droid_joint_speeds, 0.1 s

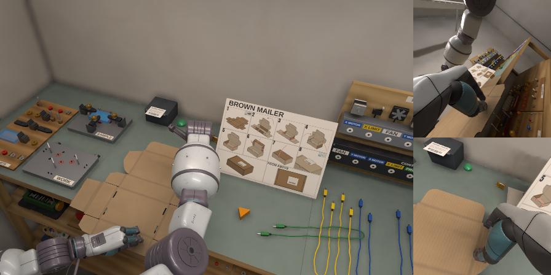R joints 94 10 -54 38 55 -78 31, 963 -78 43, -40 22 -89, 90 -9 -42, 32, tips 21 22 153, 21 94 155, 8 54 93. L joints 35 30 -40 119 10 -28 9, 642 -44 12, 60 -33 -73, -46 60 -66, 0, tips 21 -48 153, 24 -70 155, 8 -54 93. Torso joints 472. Base. Camera 195 -451 1009, 69 26 -68, 38 -92 3

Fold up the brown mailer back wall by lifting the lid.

[0.03, 0.04, -0.08, 0.04, 0.13, 0.00, 0.04, 0.73, 0.000, 0.000, 0.000, 0.000, 0.000, 0.000, 0.000, 0.000, 0.000, 0.03, 0.00, 0.00, 0.01, 0.01, -0.02, 0.00, 1.00, -0.003, 0.016, 0.005, 0.000, 0.000, 0.000, 0.000, 0.000, 0.000, -0.009, 0.000, 0.000, 0.00]
